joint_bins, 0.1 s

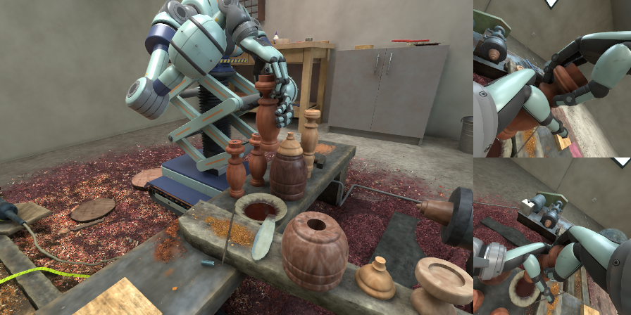R joints 25 41 -9 131 41 -104 35, 475 -279 647, -2 5 -100, 100 -1 -2, 30, tips 16 25 123, 21 70 124, 4 71 124, -13 70 120. L joints 41 -4 -70 82 4 -22 118, 475 -321 606, -13 -97 -19, -99 13 2, 96, tips 15 9 124, 21 -104 125, 4 -104 125, -12 -103 122. Torso joints 71. Camera 796 -819 722, -58 72 -38, 78 62 -3

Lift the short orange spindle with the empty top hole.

128 128 128 128 128 128 128 41 128 128 128 128 128 128 128 128 128 128 128 128 128 128 128 128 128 128 128 247 128 123 128 128 130 129 128 134 128 128 132 128 128
